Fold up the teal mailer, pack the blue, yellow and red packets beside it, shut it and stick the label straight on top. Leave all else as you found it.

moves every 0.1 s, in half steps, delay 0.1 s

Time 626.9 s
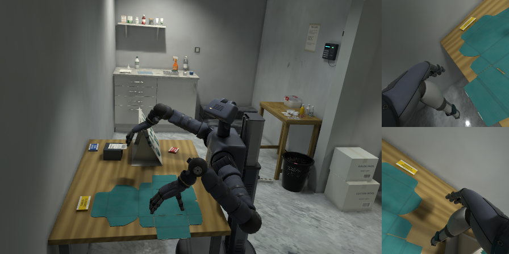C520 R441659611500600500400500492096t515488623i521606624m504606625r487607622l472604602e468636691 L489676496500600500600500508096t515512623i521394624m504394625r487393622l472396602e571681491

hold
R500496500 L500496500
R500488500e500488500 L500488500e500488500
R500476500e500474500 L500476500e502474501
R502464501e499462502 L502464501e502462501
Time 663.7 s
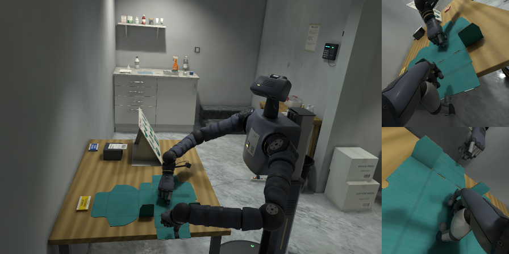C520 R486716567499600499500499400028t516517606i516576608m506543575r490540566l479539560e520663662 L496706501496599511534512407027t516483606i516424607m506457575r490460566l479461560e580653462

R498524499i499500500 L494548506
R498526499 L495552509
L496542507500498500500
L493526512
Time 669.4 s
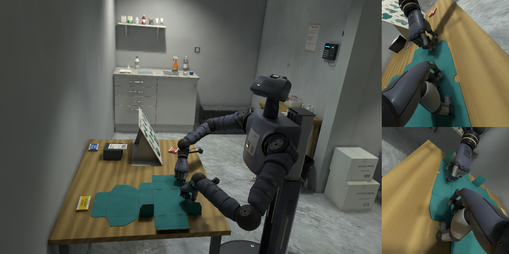C520 R504714611500599488500488401027t516518606i516576607m506543575r490540566l479539560e545657706 L514716567499600501535502406028t516483607i516424608m506457575r490460566l479461560e565667477

R500508487
R499504488
R499500493 Lt501501500
R499494493t500501500 L499518497
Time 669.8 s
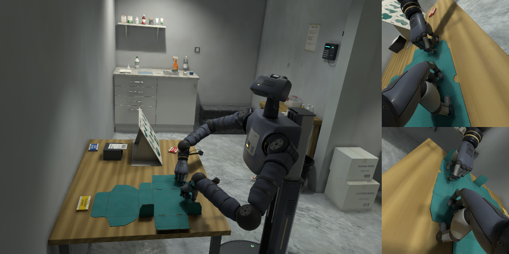C520 R504716610499599488500488401029t516516607i516576607m506543575r490540566l479539560e544659704 L514716567499600501534502406028t515483607i516424608m506457575r490460566l479461560e565667477

R499486493 Li499499500
R499478493
R500476491
R501476489t500503498
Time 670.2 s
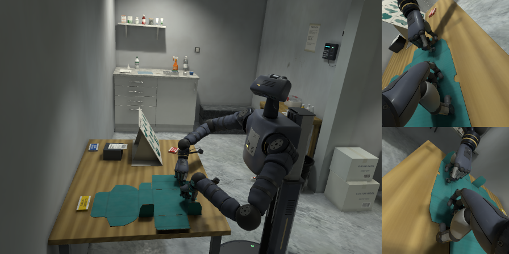C520 R505713609499599488500488401029t516516608i516576607m506543575r490540566l479539560e544658704 L514716567499600501534502406028t516483606i516423608m506457575r490460566l479461560e565667477

R500478487 Lt501500500
R500478484
R500478482t500504498
R502480479t500504498e488492493
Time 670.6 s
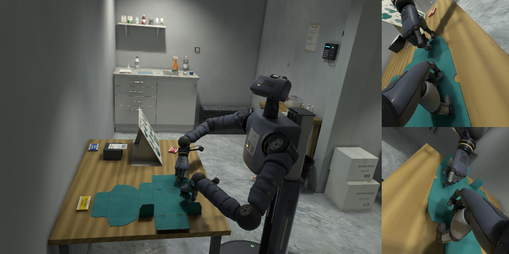C520 R505708608499599488500488401029t516516607i516576607m506543575r490540566l479539560e543657704 L514716567499600501534501406028t516483606i516423607m506457575r490460566l479461560e565666477

R503482477
R502484476t500504498
R501488480 Lt502500500
R497494505 Li500501500
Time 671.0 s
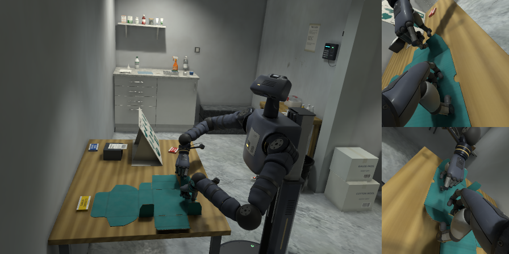C520 R505703605499599488500488401027t516518606i516576607m506543575r490540566l479539560e541655703 L514716567498600501534502406028t516483606i516423607m506457575r490460566l479461560e565666477

R493500535 L500514500
R490512540t500499500 L500504500
R495522527t500497501 L496490500t501502501
R497530514 L464480495
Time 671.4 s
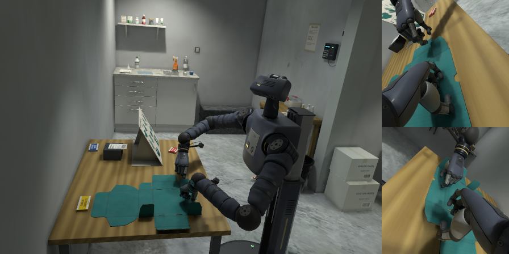C520 R504704610500599488500488401025t516520605i516576607m506543575r490540566l479539560e543654706 L514716567499600501534501406027t517482606i516424607m506457575r490460566l479461560e565666477

R498532508 L426474486t499500500e461478513
R499534502 L401484481
R500534496 L396498483
R500528491 L413510485
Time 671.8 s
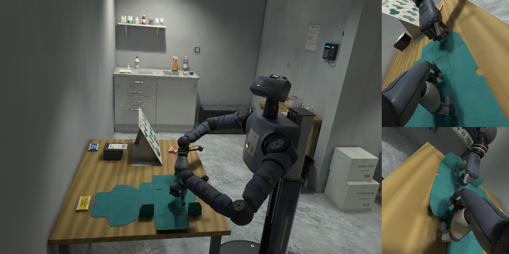C520 R504711611500599488500488401027t516518606i516576607m506543575r490540566l479539560e545656706 L498712564500600502534502406028t516483607i516424607m506457575r490460566l479461560e558663480

R504520484 L436516488
R507512474 L465524493
R508502468 L488528496
R506484467 L500520500
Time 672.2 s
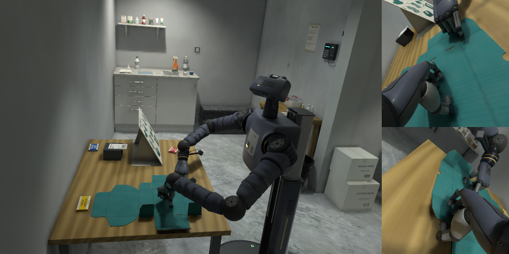C520 R505715607500599488500488401027t516518606i516576607m506543575r490540566l479539560e544659704 L487716562500600502534502406027t516483606i516424607m506457575r490460566l479461560e552664486

R504466468
R503458465e476488485
R503456461
R507464454
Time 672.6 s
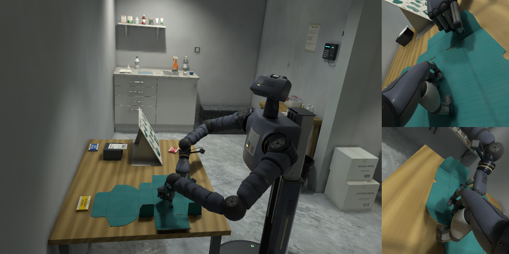C520 R506708600500599488500488401027t516518606i516576607m506543575r490540566l479539560e540658701 L487716562499600502535502406027t517482606i516424607m506457575r490460566l479461560e552664487

R509476446 Li500499500
R508490443
R507502440 Lt499501501
R507516445
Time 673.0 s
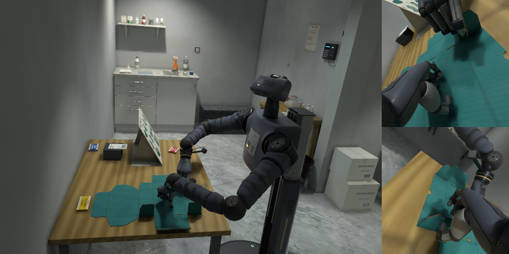C520 R508704589500599488500488401027t516517606i516576607m506543575r490540566l479539560e534660694 L487716562499600501535502406027t517482606i516423607m506457575r490460566l479461560e552664487

R507528449
R505542457t500499500
R503548465
R502540479 Lt499501500
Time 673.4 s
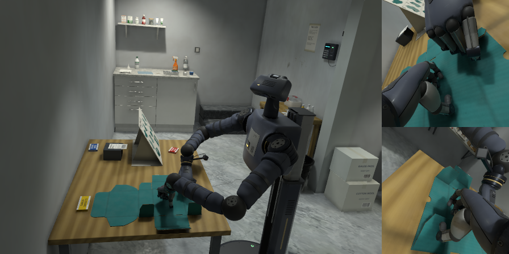C520 R510710579500599488500488401028t516517606i516576607m506543575r490540566l479539560e531665685 L487716562499600501535502406027t516482606i516423607m506457575r490460566l479461560e552664487

R500526491
R498514499
R498508499t499500500
R498474499
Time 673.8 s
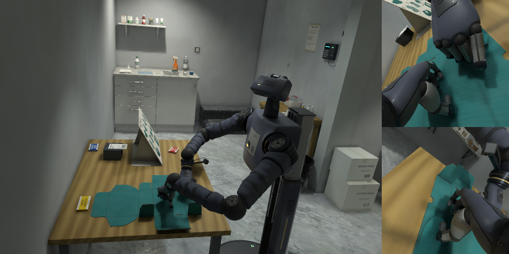C520 R510713577499599488500488401028t516517606i516576607m506543575r490540566l479539560e531667682 L487716563499600501535502406028t516483606i516423607m506457575r490460566l479461560e552664487

R498436499
R494408506 Lt499501501
R492412519
R474438549t501500500 L503504499
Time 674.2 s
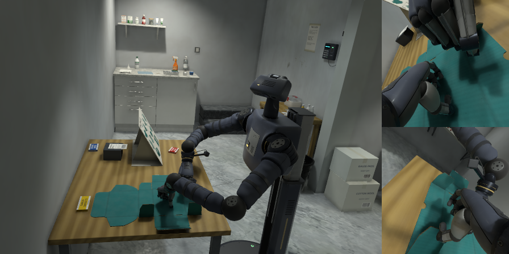C520 R510699577499599488500488401028t515517607i516576607m506543575r490540566l479539560e528663683 L487716562499600501535502406028t516483606i516423607m506457575r490460566l479461560e552664487

R453470579501500498500 L495490497
R432492589 L463480494
R425500578 L427476488
R412510559e501486512 L405486483t501500499
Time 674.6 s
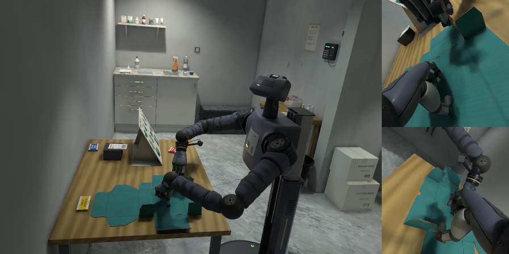C520 R499693593500599488500488401028t516517607i516576607m506543575r490540566l479539560e531656692 L481713562499600502534502406028t515483607i516423607m506457575r490460566l479461560e551663488

R400518547e487492491 L397498481t501499499
R393522543 L411510484
R393522538 L436518488
R397528520 L465526493
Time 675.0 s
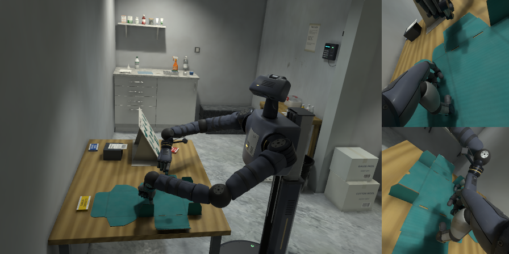C520 R478697603501599488500488401028t516517607i516576607m506543575r490540566l479539560e529655692 L462713558500600502534502406028t516482606i516423607m506457575r490460566l479461560e540660500

R397536497 L488528496
R398540487 L499520497
R404540485
R433528489
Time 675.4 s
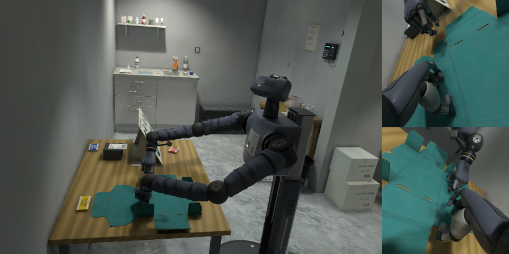C520 R457704603501599488500488401028t516517607i516576607m506543575r490540566l479539560e521656676 L459716558499600502534502406027t516482606i516423607m506457575r490460566l479461560e538659506

R471514496 Lt500502501
L503516499t499502501i500501501
hold
hold
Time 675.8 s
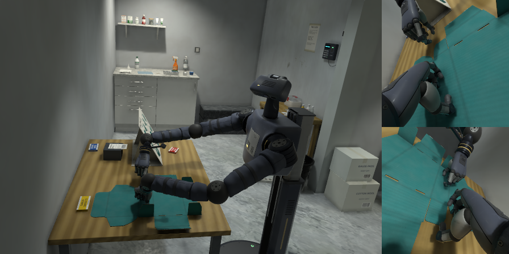C520 R451706603500599488500488401028t516517607i516576607m506543575r490540566l479539560e517655667 L459716558499600502534502406027t516482606i516424608m506457575r490460566l479461560e538659506

hold
R497504496
hold
Li500499500
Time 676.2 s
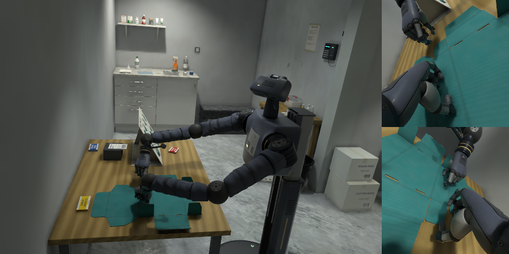C520 R451706602500599488500488401028t516517607i516576607m506543575r490540566l479539560e517655667 L459716558499600502534502406027t516483606i516424608m506457575r490460566l479461560e538659506

Lt499501501
R498502499
hold
R498512499 Lt499501500
R498534499
R499550497e502512488 Lt499502500
R499548497
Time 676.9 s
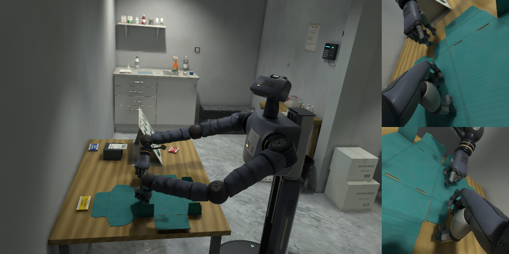C520 R451709602500599488500488401028t516517607i516576607m506543575r490540566l479539560e517657666 L459716558499600502534502406027t516482606i516423608m506457575r490460566l479461560e538659506

R498534495
R500518487
R500506487
R500504491
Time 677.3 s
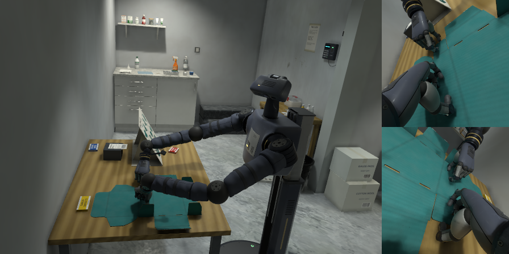C520 R451716601500599488500488401028t516517607i516576607m506543575r490540566l479539560e518658663 L459716558499600502534502406028t516483606i516423608m506457575r490460566l479461560e538659506

R499500493498500499500t500501500
R499494493
R499486493t500502499
R500480491 Li499500500
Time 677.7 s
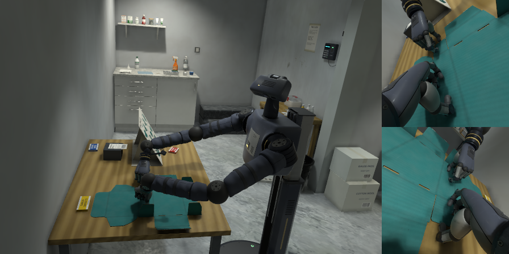C520 R451715600500599488500488401029t516516607i516576607m506543575r490540566l479539560e518659663 L459716558499600501534502406028t516483606i516423608m506457575r490460566l479461560e538659506

R501478489t500503498 Lt499501501
R500478487
R500476484
R501478480t501503498 Li500501500
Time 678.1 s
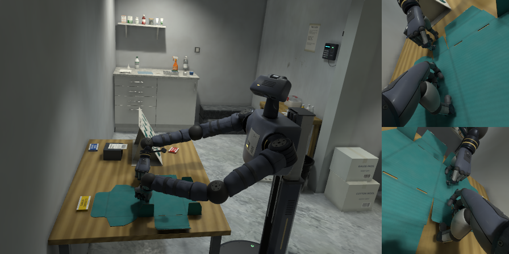C520 R452711600500599488500488401029t516516607i516576607m506543575r490540566l479539560e517657665 L459716558499600501534502406028t516483607i516423608m506457575r490460566l479461560e538659506

R502480479
R502482479 Lt500501500
R502486476
R502488474
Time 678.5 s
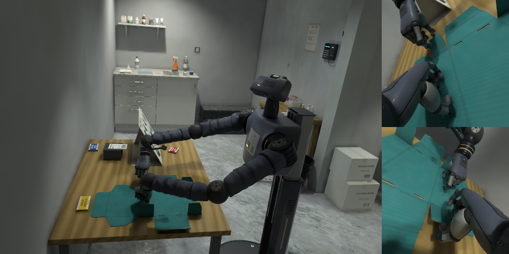C520 R452706597500599488500488401027t516518606i516576607m506543575r490540566l479539560e517655665 L459716558499600501534502406028t516483607i516424608m506457575r490460566l479461560e538659506

R501490485t500502499 Li500499500
R497496514
R492504536 L501512498
R491516538t500499500 L501500498
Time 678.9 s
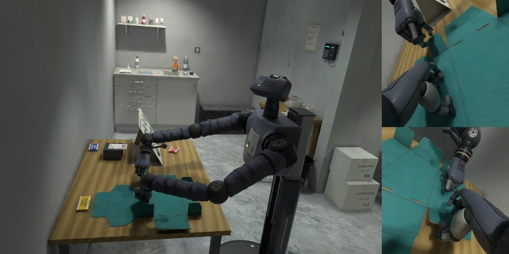C520 R452703596500599488500488401025t516519606i516576607m506543575r490540566l479539560e516655665 L459716558499600502534502406027t516483606i516424608m506457575r490460566l479461560e538659506

R495528522t500498501 L513488500
R497532510 L548478508t501501500e526500448
R500530504 L584478513t501499500e541504427
R502530501t500499500 L605488515
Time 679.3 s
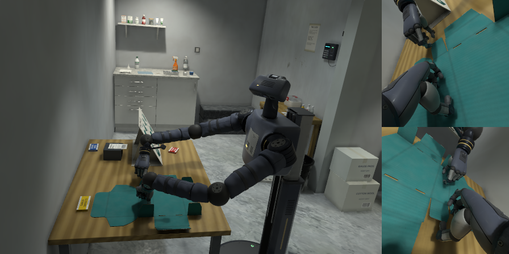C520 R451708602500599487500487401027t516518606i516576607m506543575r490540566l479539560e517656667 L463714559499600501534502406029t516484607i516423608m506457575r490460566l479461560e540659501

R502530496 L602502516t500499500
R501526489 L583514515
R503520481 L555522511
R506510472 L527528505
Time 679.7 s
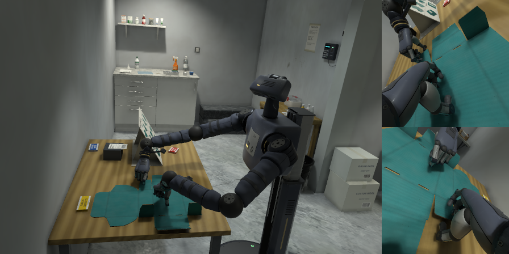C520 R451714601500599488500488401027t516518606i516576607m506543575r490540566l479539560e518658664 L483713562499600502535502406028t516483607i516423608m506457575r490460566l479461560e551662487

R505498469e496494491 L509526500
R506478467 L500516500
R504462466 L500518500t500501500
R504458463
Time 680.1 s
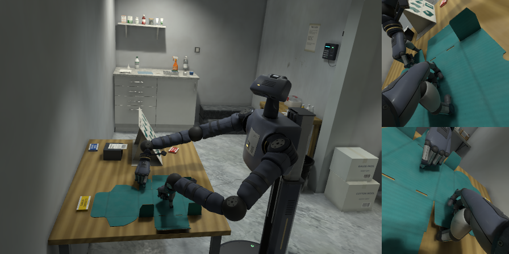C520 R453713595500599488500488401028t516517606i516576607m506543575r490540566l479539560e517658662 L487716562499600502535502406027t516482606i516423607m506457575r490460566l479461560e553664487

R504460459
R506468451
R507478445 L500516500
R506492442 Lt500502501
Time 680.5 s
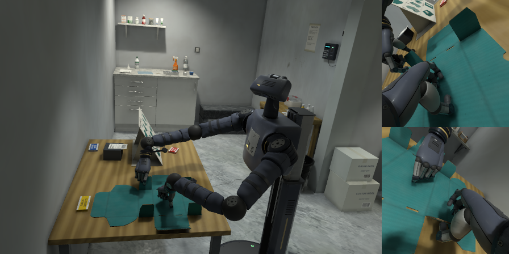C520 R454705586500599488500488401028t516517607i516576607m506543575r490540566l479539560e515655660 L487716562499600502535502406027t516482606i516423607m506457575r490460566l479461560e552664487

R509508441 Li500501501
R507522445t499500500
R506534451
R506544460
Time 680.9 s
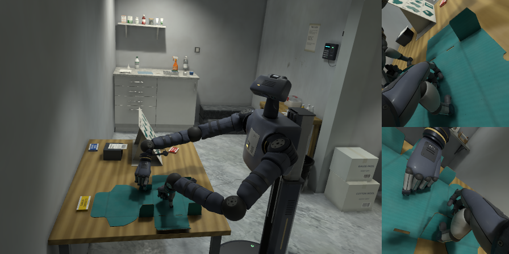C520 R456705574500599488500488401028t516517606i516576607m506543575r490540566l479539560e515656652 L487716563499600502535502406027t516483606i516424608m506457575r490460566l479461560e552664487

R504546471
R500536482 Li500499500
R499524493
Rt500501500
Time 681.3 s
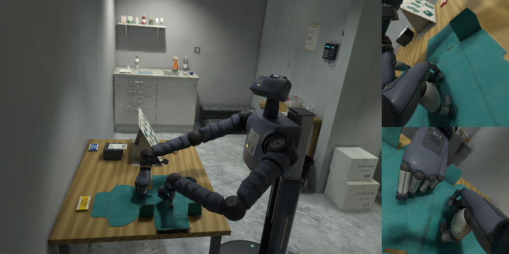C520 R457713568500599488500488401028t516517606i516576607m506543575r490540566l479539560e516658645 L487716563499600502535502406027t516483607i516424608m506457575r490460566l479461560e552664487

R498500499 L498518499501502498500
R496464498t501500500e491480518 Lt501501500
R496426500 Lt501501500
R497406510 L501518498
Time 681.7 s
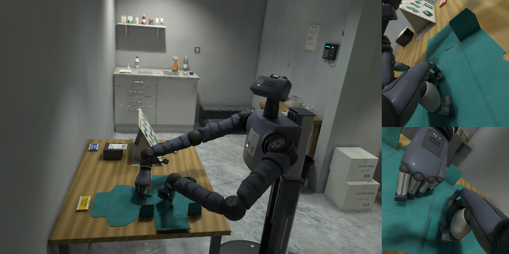C520 R457710567500599488500488401027t516518606i516576607m506543575r490540566l479539560e515657646 L487716563499600502534502406028t516483606i516424608m506457575r490460566l479461560e552664487

R498418529
R497448562
R500480589
R506498599e517502584
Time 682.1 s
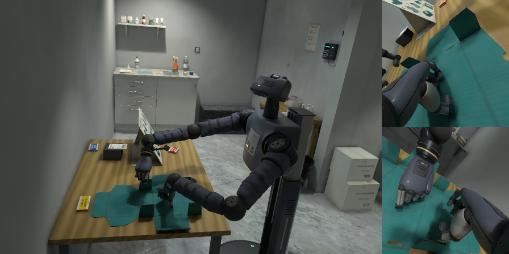C520 R457694573499599488500488401027t516518606i516576607m506543575r490540566l479539560e513651655 L487716563499600502534502406027t516482606i516423608m506457575r490460566l479461560e552664487

R515506596e523502585
R524520592
R532530589
R533534590
